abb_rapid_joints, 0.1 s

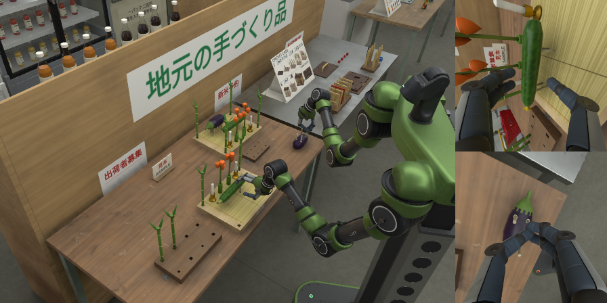R joints 71 25 93 28 -101 115, 278 -734 108, -16 -12 -98, -99 -1 16, 0, tips 0 -4 144, 12 3 145, -12 3 146. L joints -47 23 90 -7 -99 19, 563 -212 118, 75 -34 -57, -50 26 -82, 51, tips 0 34 145, 12 -33 146, -12 -33 147. Torso joints 593. Base. Camera 465 1050 1372, 10 -76 -64, -99 -16 3
T_ROB_R: MoveAbsJ [71.4,25.0,93.3,27.8,-100.9,114.5], vmax, fine, tool0;
T_ROB_R: g_MoveTo 0.0;
T_ROB_R: Set_thumb [0.0,-3.9,144.1];
T_ROB_R: Set_index [11.5,2.6,145.3];
T_ROB_R: Set_middle [-11.5,3.1,145.8];
T_ROB_L: MoveAbsJ [-46.8,22.9,90.0,-6.7,-98.6,19.2], vmax, fine, tool0;
T_ROB_L: g_MoveTo 50.7;
T_ROB_L: Set_thumb [0.0,34.5,145.4];
T_ROB_L: Set_index [11.5,-33.3,146.3];
T_ROB_L: Set_middle [-11.5,-33.4,146.8];
Set_torso [593.5];
Set_base [0.0,0.0,0.0];

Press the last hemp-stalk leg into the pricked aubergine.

T_ROB_R: MoveAbsJ [71.4,24.0,92.2,27.6,-99.3,113.8], vmax, fine, tool0;
T_ROB_R: g_MoveTo 0.6;
T_ROB_R: Set_thumb [0.0,-4.1,144.1];
T_ROB_R: Set_index [11.5,2.6,145.5];
T_ROB_R: Set_middle [-11.5,2.8,145.6];
T_ROB_L: MoveAbsJ [-46.9,23.1,89.6,-6.8,-98.6,19.3], vmax, fine, tool0;
T_ROB_L: g_MoveTo 51.6;
T_ROB_L: Set_thumb [0.0,34.8,145.4];
T_ROB_L: Set_index [11.5,-33.1,146.3];
T_ROB_L: Set_middle [-11.5,-34.2,146.8];
Set_base [0.0,0.1,0.0];
